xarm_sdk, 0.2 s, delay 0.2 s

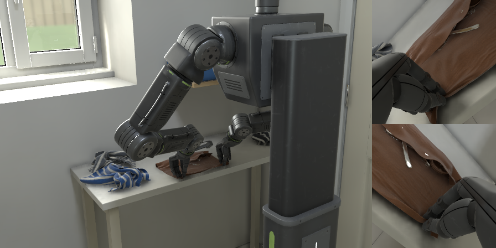R 391 -104 813, 0 0 -100, 100 3 0, 0, tips 12 34 105, 18 42 105, 3 40 105, -10 38 102, -23 40 92. L 393 83 812, 0 -2 -100, -100 5 0, 0, tips 13 -35 105, 18 -44 106, 2 -40 105, -10 -38 102, -23 -40 92. Base. Camera -798 792 1420, 82 -50 -29, -53 -85 -3
right.set_servo_cartesian([391.3, -103.8, 812.6, -179.7, 0.2, 91.9])
right.set_gripper_position(0)
right.move_thumb(12.5, 34.3, 104.7)
right.move_index(18.0, 42.0, 105.5)
right.move_middle(3.5, 39.9, 105.4)
right.move_ring(-10.4, 38.4, 102.0)
right.move_little(-22.8, 39.5, 92.2)
left.set_servo_cartesian([392.7, 83.5, 812.4, -179.8, -1.0, -92.9])
left.set_gripper_position(0)
left.move_thumb(13.5, -35.3, 104.8)
left.move_index(18.3, -43.9, 106.1)
left.move_middle(2.4, -39.5, 104.6)
left.move_ring(-10.0, -37.9, 102.5)
left.move_little(-23.3, -39.8, 92.2)
base.move(0.0, 0.0, 0.0)

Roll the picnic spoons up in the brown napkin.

right.set_servo_cartesian([393.3, -103.7, 822.1, -183.3, -0.1, 92.1])
right.move_thumb(18.4, 71.8, 80.3)
right.move_index(15.4, 21.3, 94.2)
right.move_middle(4.2, 28.2, 98.4)
right.move_ring(-10.4, 39.2, 102.5)
right.move_little(-22.7, 39.5, 92.2)
left.set_servo_cartesian([394.4, 84.6, 821.3, -176.6, -0.8, -92.4])
left.move_thumb(18.2, -73.0, 80.3)
left.move_index(14.9, -18.9, 92.8)
left.move_middle(4.2, -30.5, 98.5)
left.move_ring(-10.0, -37.8, 102.5)
left.move_little(-23.2, -39.7, 92.2)
